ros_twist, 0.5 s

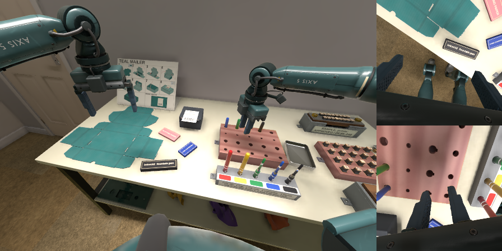R 482 -313 155, 0 0 -100, -100 1 0, 28. L 506 139 281, 0 0 -100, 0 -100 0, 110. Base. Camera 113 -16 513, 76 -14 -64, -19 -98 0

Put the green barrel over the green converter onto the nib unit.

right_twist: {linear: {x: 0.133, y: -0.056, z: -0.029}, angular: {x: 0.00, y: 0.00, z: 0.68}}
right_gripper: {position: 0.028}
left_twist: {linear: {x: 0.000, y: 0.000, z: 0.000}, angular: {x: 0.00, y: 0.00, z: 0.00}}
left_gripper: {position: 0.110}
cmd_vel: {linear: {x: 0.000, y: 0.000}, angular: {z: 0.000}}
